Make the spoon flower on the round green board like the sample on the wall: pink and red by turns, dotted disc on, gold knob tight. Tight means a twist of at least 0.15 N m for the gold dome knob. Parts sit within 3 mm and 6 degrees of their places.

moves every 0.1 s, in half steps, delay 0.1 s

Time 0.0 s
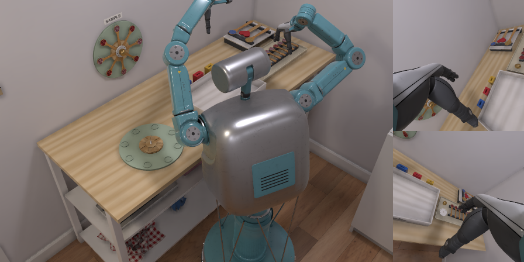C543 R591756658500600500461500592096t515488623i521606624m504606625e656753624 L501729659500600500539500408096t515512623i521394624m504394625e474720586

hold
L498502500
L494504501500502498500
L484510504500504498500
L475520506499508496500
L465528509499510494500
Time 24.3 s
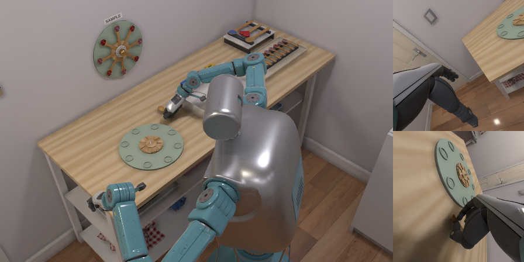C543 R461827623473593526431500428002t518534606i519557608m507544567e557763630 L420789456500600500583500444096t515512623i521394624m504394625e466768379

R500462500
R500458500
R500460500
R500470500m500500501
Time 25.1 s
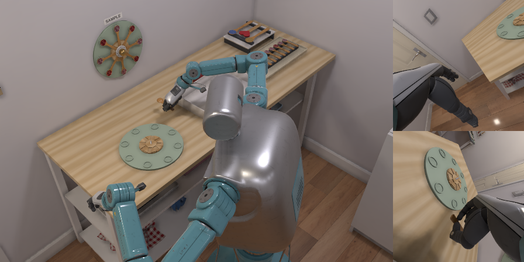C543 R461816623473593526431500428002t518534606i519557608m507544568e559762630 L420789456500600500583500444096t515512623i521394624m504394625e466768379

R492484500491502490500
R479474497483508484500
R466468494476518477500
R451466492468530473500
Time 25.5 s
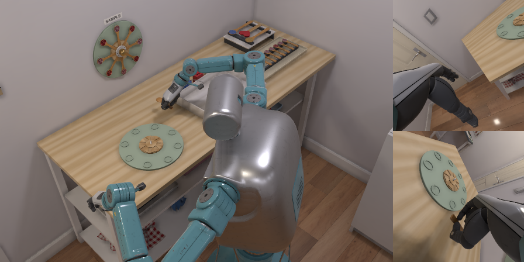C543 R458812623482597518428500431002t518534606i519557608m507544568e551761631 L420789456500600500583500444096t515512623i521394624m504394625e466768379

R440470490462538470500
R434476490458542471500
R432480490457542476500
R434484490455542478500
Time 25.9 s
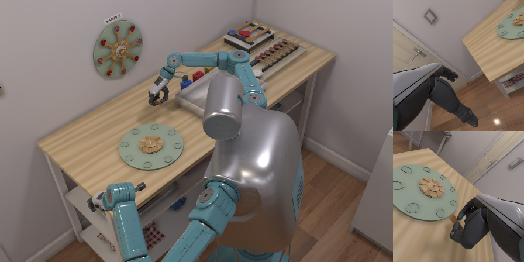C543 R446806620505599490412500453002t518534606i519557608m507544568e532760629 L420789456500600500583500444096t515512623i521394624m504394625e465768379

R435488489452542483500
R436492491451542487500e444508481
R436496491452542489500e452512481
R435496489451542494500e463520483
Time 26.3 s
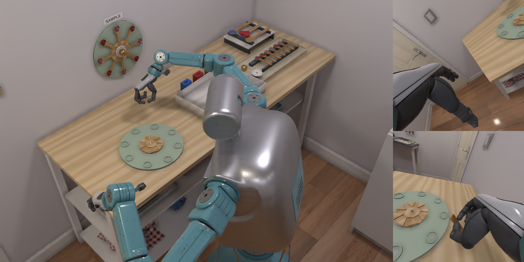C543 R432803616508588454402500483002t518534606i519557608m507544568e519762625 L420789456500600500583500444096t515512623i521394624m504394625e466768379

R437500489450542498500e472528486
R439502488450542504500
R441506488450542506500
R441510486451542510500t500503499i501497499e500560490
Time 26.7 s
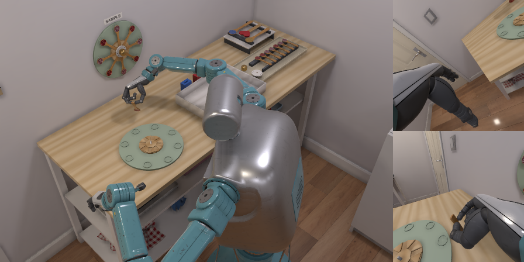C543 R420802613493568427400500509002t518534606i519557608m507544568e514767623 L420789455500600500583500444096t515512623i521394624m504394625e465768379

R443512485454542514500i501496499m500500499e505572486
R451516485460534514500m500500498e502570483
R464518488468524514500t500504498e497558480
R478518493480514509500e496544483
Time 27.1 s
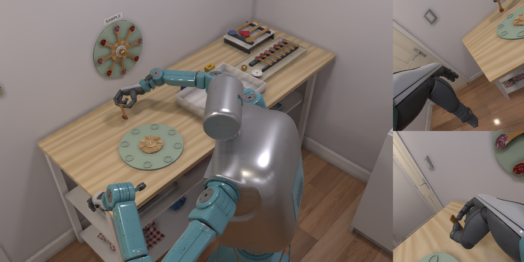C543 R406804609464536414408500539002t518534607i519557608m507544566e514783619 L420789455500600500583500444096t515512623i521394624m504394625e466768379

R489512499487506505500t500503498
R498508499t500502499i500497499
Rm500500501
Ri500497498m500500502
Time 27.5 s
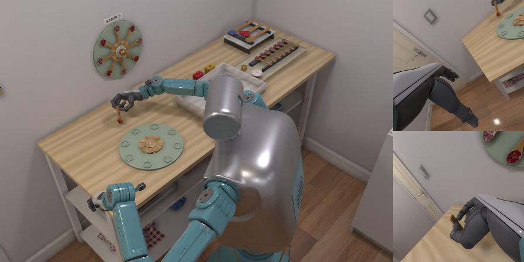C543 R403806608459528413410501543002t517534606i519557609m507544566e513787617 L420789456500600500583500444096t515512623i521394624m504394625e466768379

hold
R500502500
R500512500
R500522500500500502500
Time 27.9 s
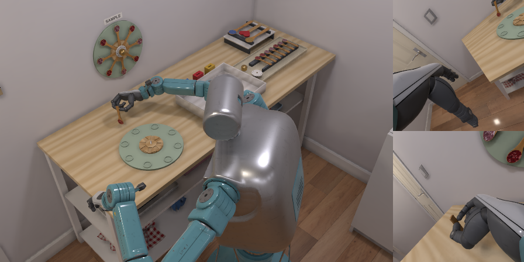C543 R404806608459528413410500543002t517534607i518557608m507544568e513787617 L420789456500600500583500444096t515512623i521394624m504394625e466768379

R503522503
R504516509500500500500e496516491
R509512518
R513512526503500497500
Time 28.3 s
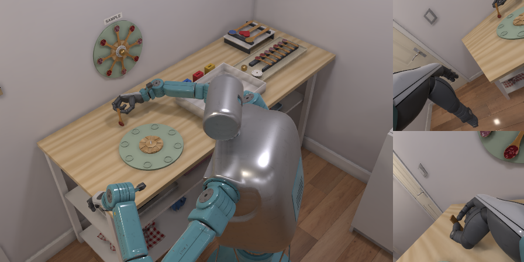C543 R404810609459528413410500543002t517534607i518557608m507544568e512790615 L420789456500600500583500444096t515512623i521394624m504394625e466768379

R514512532515500492500
R515514533524500490500
R514514530532500486500
R512516524541500482500t500502499i500499500
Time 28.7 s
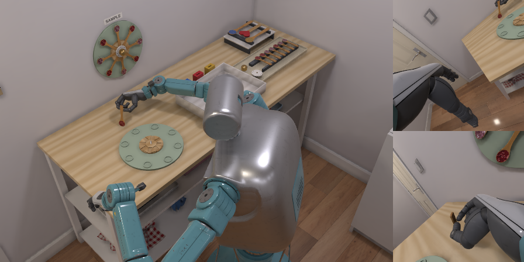C543 R407814616461540417410500543000t517535606i519555607m507544568e513787617 L420789456500600500583500444096t515512623i521394624m504394625e466768379

R510516524551500475500t500501500i500499501m500500507
R513522526559500473500t500504501i500497501
R513526528559500473500e500446516
R510530524557500473500t500504501
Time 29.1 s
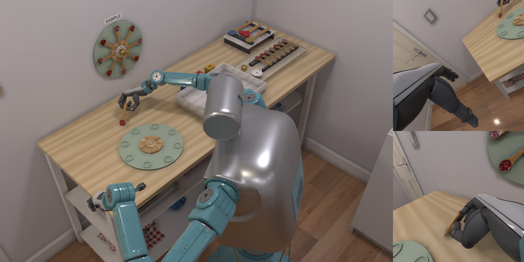C543 R410819622471575440410500543000t517538606i519553608m507543574e515777621 L420789455500600500583500444096t515512623i521394624m504394625e466768379

R507532519557500473500t500504500
R505532513555500474500t500500499
R504528509550500477500t501502498i501496498m500500498
R504526507544500479500t501503498i501495498m500500497
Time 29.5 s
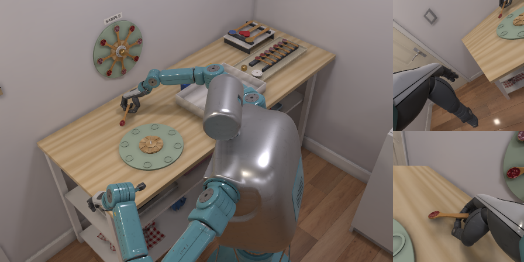C543 R413827628488596475410500543000t517540607i519552608m507544574e511770621 L420789455500600500583500444096t515512623i521394624m504394625e466768379

R501518504532500486500i501496498m500500497
Rm500500497
R500502500m500500497
R500500500m500500497
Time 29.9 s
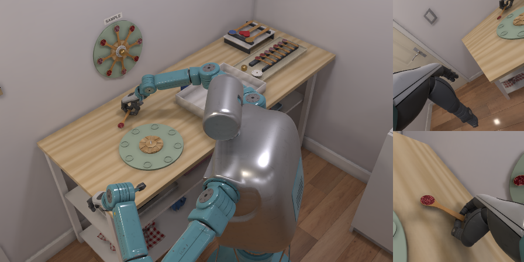C543 R413830629496600493410500543000t518540606i520551608m507544571e509769620 L420789455500600500583500444096t515512623i521394624m504394625e466768379

R500502500504500499500t500501499i500500499m500500499
R500506500509500496500t500494500i499508500m500500502
R500508500509500496500t499488500i498516500m499500505
R500510500509500496500t499487500i497516500m499500505
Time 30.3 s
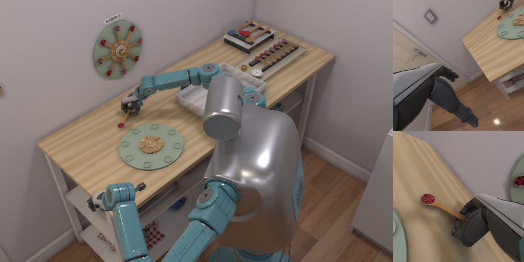C543 R413831629498600497410500543000t518537606i519555607m507544570e508769619 L420789456500600500583500444096t515512623i521394624m504394625e466768379

R502508500i498511500m500500502
Rt500495500m500500501
Ri500501500m500500501
hold
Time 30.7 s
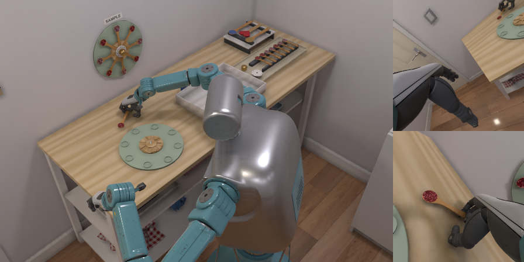C543 R414832629499600500410500543015t517526606i517569608m506544573e507769619 L420789456500600500583500444096t515512623i521394624m504394625e466768379

hold
hold
R500492502
R500482500
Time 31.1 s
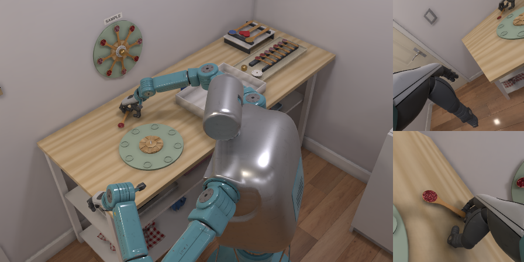C543 R414832629499600500410500543016t517525606i517569608m506544574e507769619 L420789456500600500583500444096t515512623i521394624m504394625e466768379

R497468497
R493460489
R488464476500496498500
R480472462500492498500
